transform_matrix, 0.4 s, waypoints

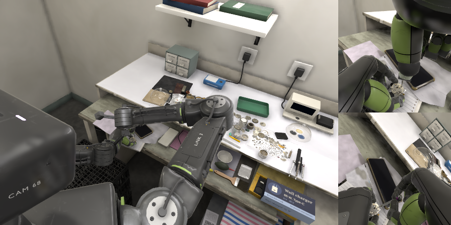R 503 -221 891, 8 -7 -99, 92 -38 10, 0, tips 18 37 106, 19 52 108, 7 45 63, -11 43 56, -22 42 51. L 498 -204 835, 26 -65 -72, -96 -27 -10, 13, tips 15 -26 124, 16 -65 126, 6 -44 71, -10 -41 63, -22 -39 58. Camera -110 -171 1544, 71 -23 -67, -25 -97 7
right matrix: 0.386 0.919 0.081 0.503 0.922 -0.382 -0.070 -0.221 -0.034 0.102 -0.994 0.891; gripper: 0.000; thumb: 0.018 0.037 0.106; index: 0.019 0.052 0.108; middle: 0.007 0.045 0.063; ring: -0.011 0.043 0.056; little: -0.022 0.042 0.051
left matrix: 0.129 -0.958 0.256 0.498 -0.712 -0.269 -0.649 -0.204 0.690 -0.098 -0.717 0.835; gripper: 0.013; thumb: 0.015 -0.026 0.124; index: 0.016 -0.065 0.126; middle: 0.006 -0.044 0.071; ring: -0.010 -0.041 0.063; little: -0.022 -0.039 0.058

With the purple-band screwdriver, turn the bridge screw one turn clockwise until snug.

right matrix: 0.391 0.917 0.082 0.504 0.920 -0.386 -0.073 -0.221 -0.035 0.104 -0.994 0.891; thumb: 0.019 0.042 0.104; index: 0.020 0.048 0.106
left matrix: 0.129 -0.958 0.256 0.498 -0.712 -0.269 -0.649 -0.205 0.690 -0.099 -0.717 0.835; gripper: 0.010; thumb: 0.015 -0.028 0.124; index: 0.016 -0.063 0.125; little: -0.021 -0.039 0.058
